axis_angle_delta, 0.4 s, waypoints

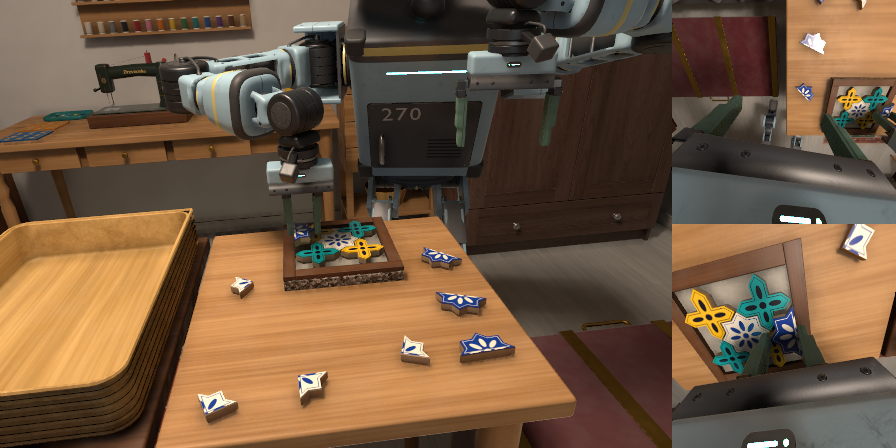R 492 -224 69, 0 -1 -100, 25 -97 1, 37. L 526 99 241, -1 1 -100, 0 -100 -1, 110. Base. Camera 1227 -52 432, -89 -14 -43, -13 99 -5

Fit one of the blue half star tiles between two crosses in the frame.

right position: 0.1 0.1 -0.3; rotation: 0.03 -0.61 -0.79 0.1; gripper: 2.6
left position: 0.0 0.0 0.0; rotation: -0.63 -0.77 -0.04 0.5
